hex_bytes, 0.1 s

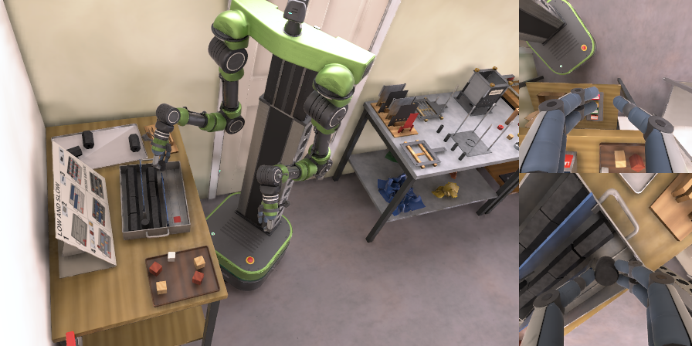R -211 1366 1166, 1 100 1, 34 -1 94, 26, tips 0 -22 145, 12 21 147, -12 22 146. L 238 1373 905, 0 100 0, 26 0 -96, 21, tips 0 20 146, 12 -18 146, -12 -19 147. Base. Camera 1484, 12 76 64, 99 -16 0

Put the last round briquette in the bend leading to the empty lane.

80780580F800800800E89800800800800800800800800800800800800800800800D64800800800800800800800800800800800800
